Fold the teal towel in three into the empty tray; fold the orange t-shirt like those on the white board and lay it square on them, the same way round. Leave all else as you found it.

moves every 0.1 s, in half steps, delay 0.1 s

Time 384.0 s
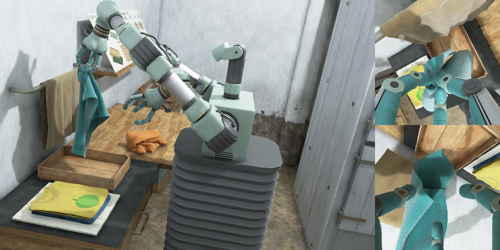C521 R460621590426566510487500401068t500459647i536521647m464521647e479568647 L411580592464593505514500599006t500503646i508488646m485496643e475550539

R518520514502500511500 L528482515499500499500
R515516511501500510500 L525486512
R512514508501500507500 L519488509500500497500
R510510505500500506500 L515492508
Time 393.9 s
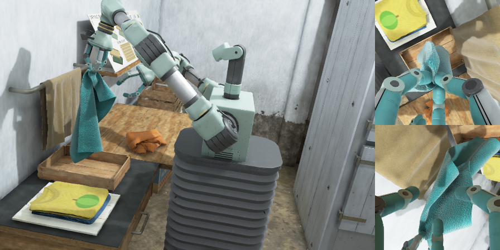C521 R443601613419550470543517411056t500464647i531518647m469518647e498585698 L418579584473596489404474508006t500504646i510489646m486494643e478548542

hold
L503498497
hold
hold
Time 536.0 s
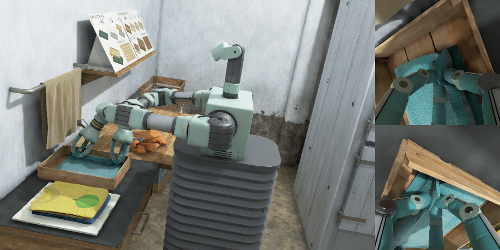C521 R443684606482594471491469405003t500481645i505500647m495500647e484628687 L396685612451583475499528596006t500518644i507498647m492499646e460616569

R505492512494498503500 L504490507
R505494509494498503500 L504492507496498501500
L501492501
hold
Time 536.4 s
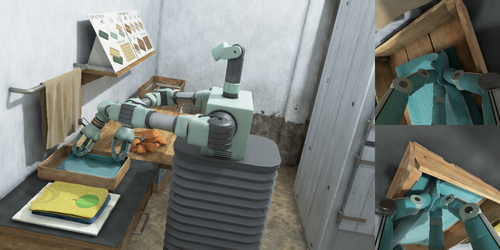C521 R443683608481593468493466406003t500482645i505500647m495500647e486629690 L396684614451582472497531595006t500518644i507498647m492499646e462617573

hold
R503496497
hold
Ri468485471m532484470 Lm533516472
Rt500515493i478491482m522490481 Lt500486493i478510482m523510483
Rt500501499i501504495m499503495 Lt500500499i500498495m501498496
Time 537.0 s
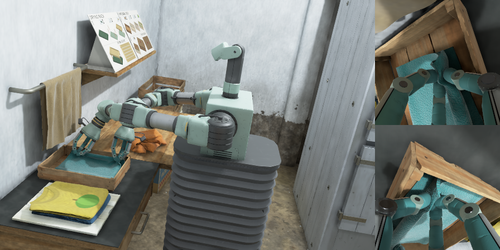C521 R443683608480592467493465407003t500482645i505500647m495500647e486629690 L396683615451582472497531595006t500518644i507498647m492499646e462617574

R503498500499500501500t500491502i518513500m482513500 L502496496499498501500t500509502i516489499m485489500
Rt500488502i521514500m479514500 L503496497t500511502i518488500m482488501
Rt500489502i520512502m479513501 L504496499t500510502i519489501m482489501
R503496500t500496501i509505501m491506501 Lt500504501i508495501m492495501
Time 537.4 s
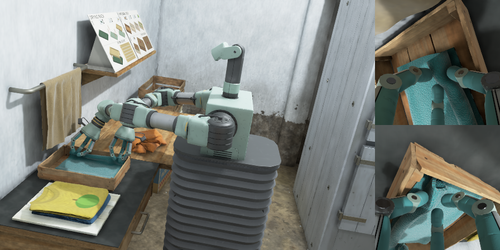C521 R444683608480592467493465407027t500475646i517510645m483510646e487629690 L396683615451582471496532595028t500525646i518490646m482490646e463617574

R501496501499500501500i502501501m498501501 L506496500t500503501i502499501m498499501
L504496502i498501501
R501496501 Lm501501500
R503494500e500494503 L504494502497500500500i499501500
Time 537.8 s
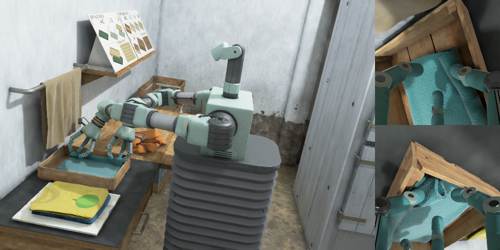C521 R444683608479592466493464407042t500472647i525515647m474515647e487630691 L396683615451582471496532595042t500528647i526485647m474485647e463617575

R503494503499500501500t500498500 L504494502t500502500
R504492504 L506492503497498500500
R504490507 L507490505
R502488509499500501500 L507488507499498501500
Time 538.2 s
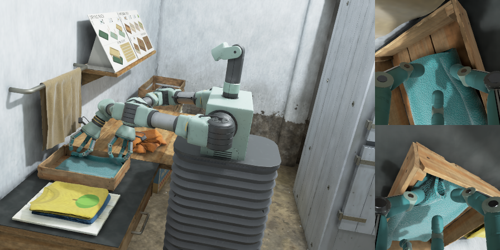C521 R444682609479591465493463407042t500471646i525514647m475515647e488629692 L396682616451582469496533594041t500528646i525486647m475486647e464617577

R502486511 L505486509t500502501
R504484510497500503500 L504484507
R504482510 L505482509
R505482512500500503500t500500501 L507480510
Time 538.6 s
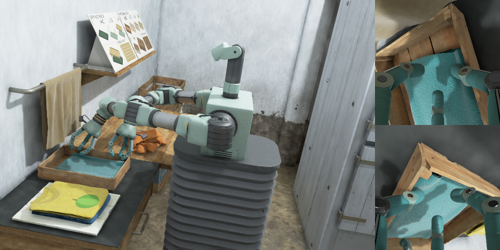C521 R444680611478591464494462408043t500471646i525514647m475515647e490628695 L396680618451581468495533594042t500530647i525486647m475486647e467617581

R504480513503500503500t500501500 L507478510
R504478513504500502500 L505476509503502500500t500499500
R503474506507500502500 L505474506504502499500
R504470502508502500500 L504470499507504499500
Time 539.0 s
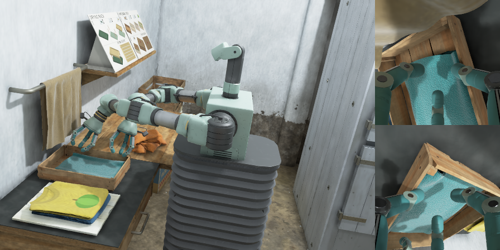C521 R444677614477591465494463407042t500471647i525514647m475515647e490626696 L397677621451581469495533594042t500530647i525486647m475486647e468616583

R502466496513502499500 L505466493510506499500
R503462494514502498500 L505460490513508499500
R500458492517502498500 L503458489514508498500
R502458490516504499500 L503456489514506498500
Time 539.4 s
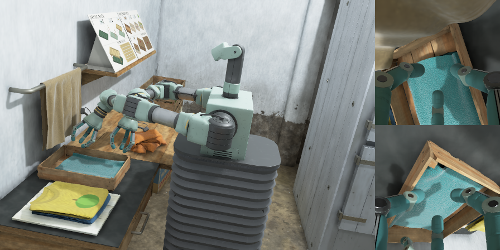C521 R444671614477593472493470405042t500471647i525514647m475515647e487618693 L397671621450583476499527596042t500529647i525486647m475486647e462608574

R502468493 L502468490510504499500
R502482496504502499500 L503482494
R501494499501500499500
R501498499
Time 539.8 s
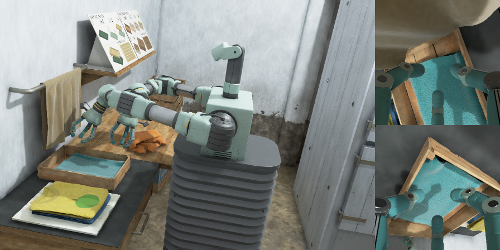C521 R444666613477595478491476403042t500471647i525514647m475515647e485614691 L397667620450585482502522598042t500529647i525486647m475486647e460605569

hold
R503496497t500496500i503502500m497502500 L503496494t500503500i503498500m497498500
R504490496t500487500i511506500m490506500 L505484487501502499500t500511500i510494500m490494500
R504482496503500500500t500481500i517510500m484510500 L507472480504502499500t500519500i517490500m483490500e488488473
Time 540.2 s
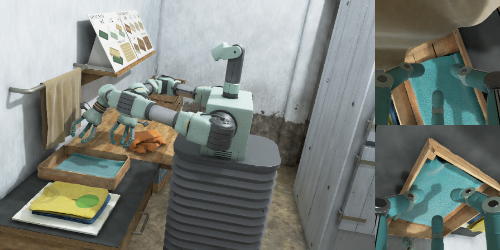C521 R444666614477595478491476403046t500469647i526515647m473515647e484614691 L397667620450585482502522598045t500531647i526485647m473485647e460604569

R507474496504500499500i514508500 L510458472506502497500t500523500i520488500m480488500e484480455
R509468495506500497500 L511452468507502499500t500516499
R512464495506502497500 L512442462507504499500
R510460493507502496500 L513440458507504499500
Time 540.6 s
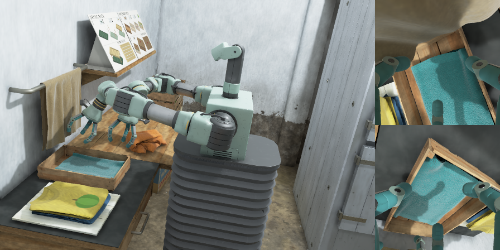C521 R445662613478596481491478403080t500452647i541524647m459524647e483609689 L398660616451586485503519598092t500554647i546473647m453473647e457599559

R513458494507502496500 L513438452507504496500t500501500
R513456491507500496500 L515438448509504498500
R516456491507502496500 L515438443509506498500
R516454488507502496500 L517442438510506496500
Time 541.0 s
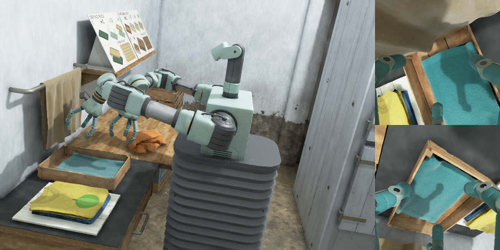C521 R447656613480597484489482402081t500452647i542524647m458525647e482604687 L400650609452587490506514599095t500556647i548472647m452472647e455592549

R518452487509502495500 L519448431507504496500
R519452485509502495500 L519454429507504496500
R519452485509500495500 L519460426504502496500
R522454485507500496500 L519462423504502496500
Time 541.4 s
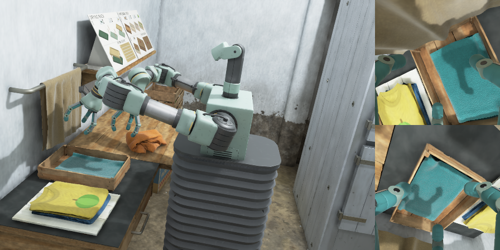C521 R450648611483598489488487402081t500452647i542524647m458525647e481597683 L403641598453588496509509599095t500556647i548472647m452472647e454586533

R522456485506500495500 L519464420504502496500
R522456483506502492500 L521464419504502496500
R522456480505502490500 L519466415
R524458476505500490500 L521468413503502497500e519498417
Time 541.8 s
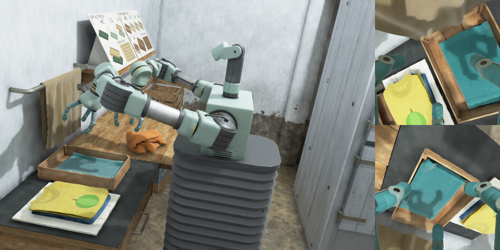C521 R454639608487599494487492401081t500452647i542524647m458525647e480588678 L406634582455589500511505599095t500556647i548472647m452472647e458582513

R525460474503500492500 L521472413503502497500
R525462474503500492500 L519476415504502496500
R522464474505500493500 L518478416
R522466474505500493500 L519480417502502496500
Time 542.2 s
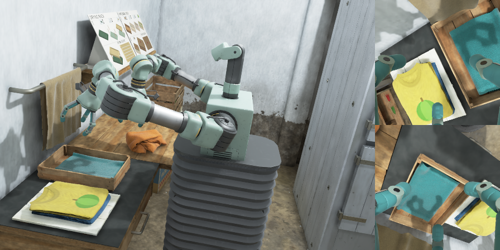C521 R458632603492600496486495401081t500452647i542524647m458525647e479583672 L409629566457590503513503599095t500556647i548472647m452472647e462581498

R522470474503500494500 L520484422502502496500
R524472476502500493500 L519488426
R521476478502500493500 L516490431503500497500
R519478480503500494500 L514492438
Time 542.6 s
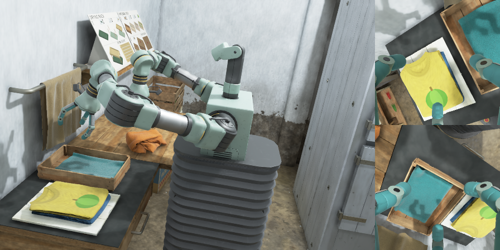C521 R462627599497600499486498401081t500452647i542524647m458525647e478579667 L412627552458591505514501599095t500556647i548472647m452472647e469582485

R518482484503500494500 L512494445501500499500
R515484486 L512496457501502499500
R510488493 L508498473
hold
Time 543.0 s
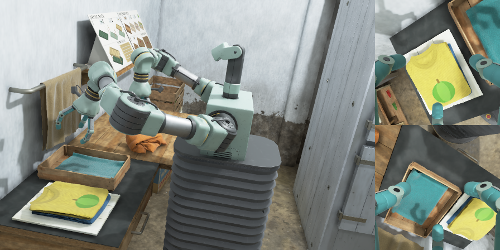C521 R464625596500600500486500401081t500452647i542524647m458525647e478577663 L414627543459591506514500599095t500556647i548472647m452472647e472583479

L503496500
hold
R503498500
hold
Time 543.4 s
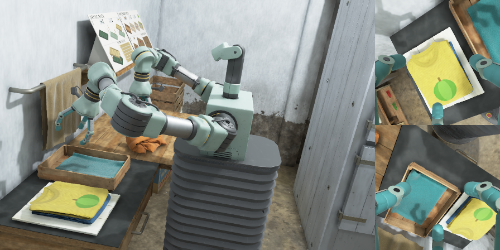C521 R465624595500600500486500401081t500452647i542524647m458525647e478576663 L414627541460591506514500599095t500556647i548472647m452472647e473584477

hold
L503496503
R503498503
L503496506
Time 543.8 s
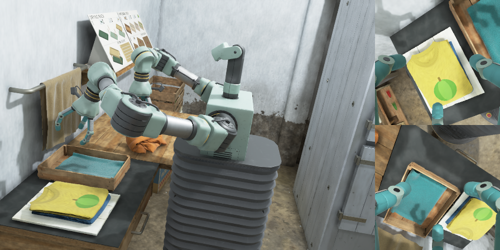C521 R465624595500600500486500401081t500452647i542524647m458525647e478576663 L414627541460591506514500599095t500556647i548472647m452472647e473584477

hold
hold
hold
B500499500
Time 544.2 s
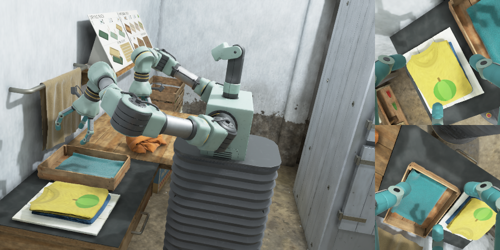C521 R465624595500600500486500401081t500452647i542524647m458525647e478576663 L414627542460591506514500599095t500556647i548472647m452472647e473583478

B495492500
B488480501
B480466502
B475456503
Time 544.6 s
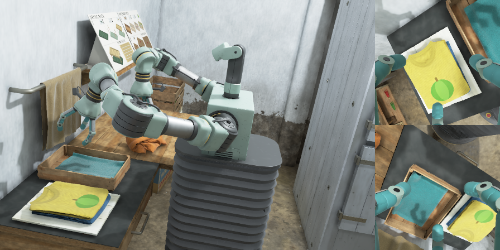C521 R467624598500600501487501401081t500452647i542524647m458525647e480576666 L417628544460591507514499599095t500556647i548472647m452472647e476583481

B472452503
B474456503
B480466502
B488480501
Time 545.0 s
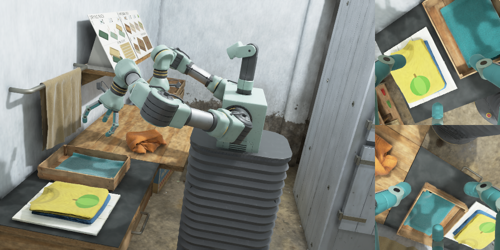C521 R484623619499600499487499401081t500452647i542524647m458525647e495576685 L435625565459591505513501599095t500556647i548472647m452472647e492583500

B496492500
B501493500
B502486500
B500475500
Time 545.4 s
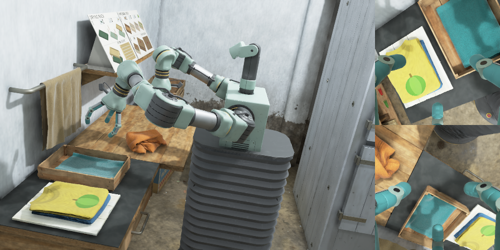C521 R483624619500600501488501401081t500452647i542524647m458525647e496577689 L433628565460591506513499599095t500556647i548472647m452472647e494584504

B499464499
B499455499
B500448500
B500443500
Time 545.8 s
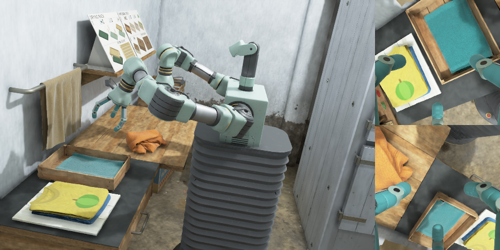C521 R487624639499600500487500401081t500452647i542524647m458525647e500577707 L438626585459591506514500599095t500556647i548472647m452472647e496583522

B500437500
B500433499
B500430499
B500428499
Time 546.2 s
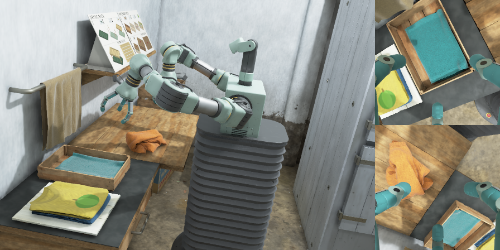C521 R490624665500600500487500401081t500452647i542524647m458525647e503576734 L440627611460591506514499599095t500556647i548472647m452472647e500583548

B500426500
B500427500
B500429499
B500432499
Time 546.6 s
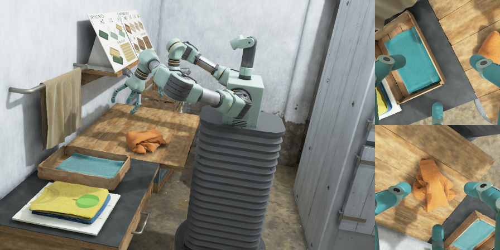C521 R494624692500600500487500401081t500452647i542524647m458525647e507576756 L445626638459591506514500599095t500556647i548472647m452472647e503583571

B500436499
B500442500
B500448500
B500455500
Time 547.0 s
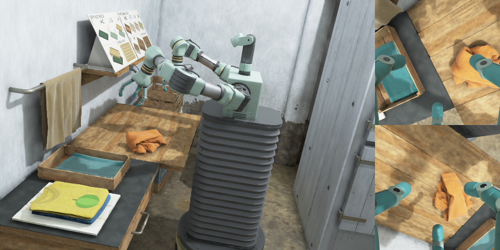C521 R498624718500600500487500401081t500452647i542524647m458525647e510576783 L448626664459591506514500599095t500556647i548472647m452472647e507583598

B500463499
B500472499
B500482500
B500491500
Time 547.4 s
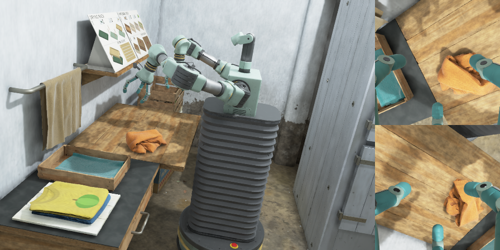C521 R500624733500600500487500401081t500452647i542524647m458525647e513576799 L450626679459591506514500599095t500556647i548472647m452472647e509583614

hold
hold
hold
hold
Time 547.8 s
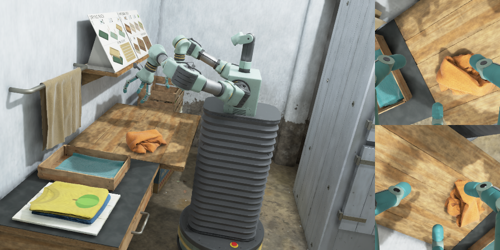C521 R500624733500600500487500401081t500452647i542524647m458525647e513576801 L450627679460591506514500599095t500556647i548472647m452472647e509583616

hold
hold
hold
hold
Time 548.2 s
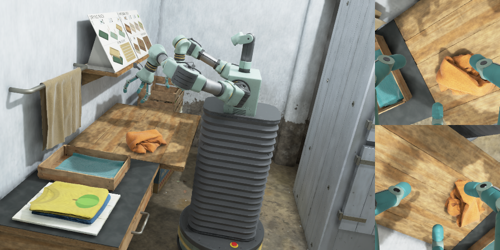C521 R500624733500600500487500401081t500452647i542524647m458525647e513576801 L450627680460591506514500599095t500556647i548472647m452472647e509583616

R502502493500502500500t500502500i499499500m501499500 L507498493500498500500t500498500m501500500
R501508489500504500500t500510500i491495500m508495500 L513498485500496497500t500490500i492505500m508505500
R499516482500506500500t500512500i490494500m510494500 L519496477502494496500t500488500i491506500m510506500
R497520476500508500500t500512500i490494500m510494500 L524496473503492494500t500490500i491506500m510506500
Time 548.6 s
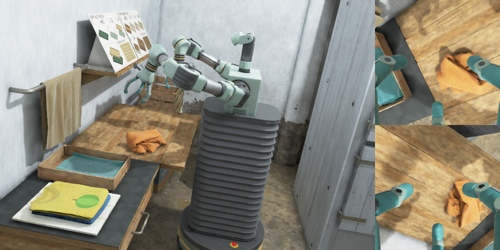C521 R500626731500600500485500401066t500460647i536521647m464521647e512577799 L452627677461592506512499599081t500548647i543476647m458476647e511584614

R496524471500510500500t500504499i495497499m505497499 L528498466503492494500t500490500i490506500m510505500
R494528467500510500500t500513497i484491495m516490495 L530498462502490493500t500493499i491505498m509505498
R493532466499512501500t500503500i496498499m504497499 L533500456502488493500t500498500i497501500m502501500
R493536463499512501500t500510497i488493496m512493496 L537500455503488492500t500495499i493503498m506504498
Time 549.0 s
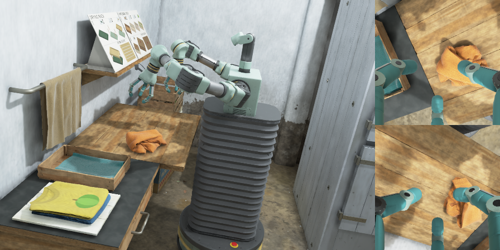C521 R499630726500600501480501402042t500470645i525514645m475514645e510580795 L456627671463593505507497600060t500539646i533481646m467481646e514584610

R493540463499514501500t500496501i505503502m495503502 L540500452503486492500t500487497i484509495m515509495
R495542462500514500500 L543500450503486492500t500497500i496502500m504502500
R495544462500514500500t500494502 L545502448502484490500t500504501i505497502m495497502
R495546462500514500500i503502501 L546504447503484489500
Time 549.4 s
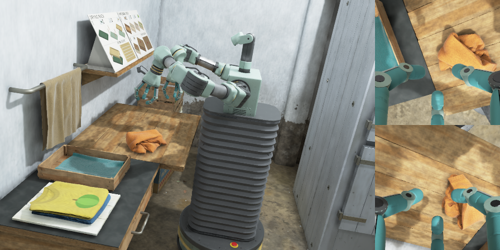C521 R497638719500600500471500404046t500468646i527515646m473515646e507585789 L463628662468594504498495600044t500532645i525485645m475485645e520586604

R495550464500516500500 L548504448503484489500
R494552467499516501500 L549504447503484489500
R494554470499516501500 L550506448506484489500
R496554471499514501500 L550506448508484488500
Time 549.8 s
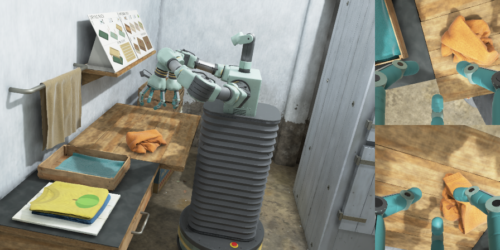C521 R495648711500600500461500408050t500467646i528516646m472516646e505594781 L472629651475597504486493599058t500538646i532481647m468481647e529589595

R494556473500514500500 L549510450512484486500
R495556474500512500500 L550514451512484486500
R495556477500510500500 L547518454513484488500
R497554481499510501500 L547520457513484488500
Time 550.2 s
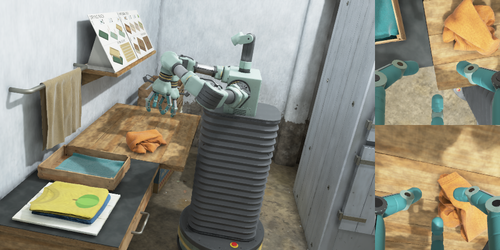C521 R494659706500600501454501411050t500467646i528516646m472516646e503602776 L481632642482598509476487596059t500538646i532481647m468481647e539595588

R498552483499510501500e497552479 L546522461512484486500
R498550486499508501500e497556481 L544524462512486486500
R498548486500508500500e501564483 L541524465510488488500
R498546489500508500500e502560485 L540524469510488491500
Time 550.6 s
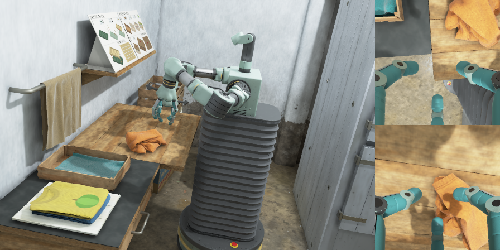C521 R493668704500600500449500414050t500467646i528516646m472516646e503609774 L488636635488598515467482593059t500538646i532481647m468481647e545599584

R499540490500506500500e503554486 L535520473509488492500
R500534494500506500500e503544486 L531518477507490493500
R500528497e503534489 L526514481506492495500
R501524499500504500500e503530489 L522512485506494495500
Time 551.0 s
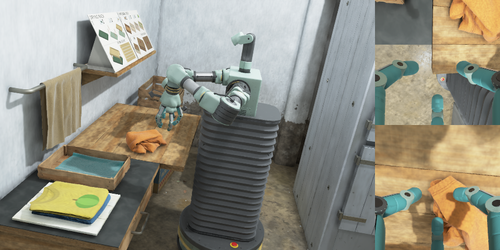C521 R493676701501600500446501416050t500467646i528516646m472516646e504620771 L494641630492598520459478589059t500538646i532481647m468481647e554605581

R501514499 L515506492
hold
hold
hold
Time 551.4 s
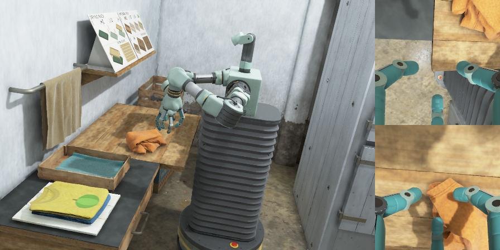C521 R493678701501600500445501417050t500467646i528516646m472516646e504622770 L496642629493597522457477588059t500538646i532481647m468481647e556607580

hold
hold
R501496504
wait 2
R503498503
hold
R503498503
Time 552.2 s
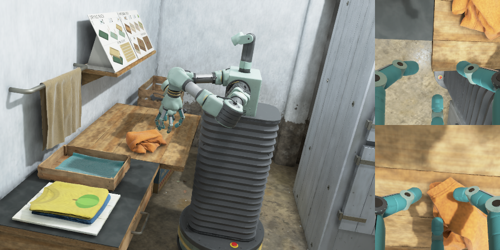C521 R492678702500600500445501417050t500467646i528516646m472516646e504622771 L496642629493597522457478588059t500538646i532481647m468481647e556607580

hold
R501500501
R501508501
R500516500
R500524500
R500530500
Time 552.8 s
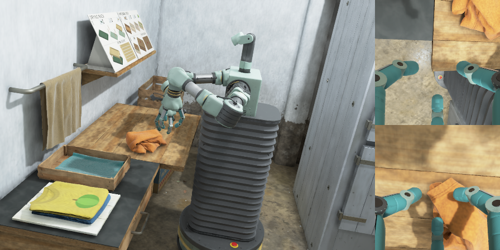C521 R492680701500600500445501417050t500467646i528516646m472516646e504623771 L496642629493597522457478588059t500538646i532481647m468481647e556607580

R501536499
R500538497499500501500
R499538499
R499538499
